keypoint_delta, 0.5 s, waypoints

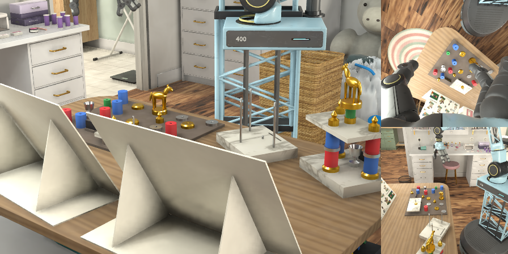R -308 337 2086, 0 100 0, 99 0 -11, 124, tips 0 -76 176, 30 124 157, 0 71 178, -30 124 157. Camera 659, -1 34 94, 100 2 0

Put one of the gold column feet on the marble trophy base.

R578567424534501497468500500t500513500i500500500m500479500r500500500
